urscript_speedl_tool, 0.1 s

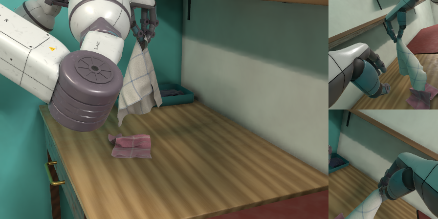R -59 169 1263, 17 94 29, 78 -31 55, 0, tips 21 48 154, 30 61 154, 11 61 155. L -199 208 1429, 35 91 -24, -87 41 27, 34, tips 22 -31 153, 30 -85 155, 5 -86 154. Base. Camera 543, 0 30 95, 100 -1 0

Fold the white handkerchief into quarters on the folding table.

speedl(in_tool([-0.049, -0.020, -0.012, 0.04, 0.17, -0.67]), a=5) # right
rq_move(255) # right
set_thumb([0.000, 0.000, 0.000]) # right
set_index([0.000, 0.000, 0.000]) # right
set_middle([0.000, 0.000, 0.000]) # right
speedl(in_tool([0.049, -0.044, 0.108, 0.08, 0.35, -0.50]), a=5) # left
rq_move(153) # left
set_thumb([0.000, 0.033, 0.000]) # left
set_index([0.000, -0.033, 0.000]) # left
set_middle([0.000, -0.037, 0.000]) # left
set_base([0.000, 0.000, 0.00])
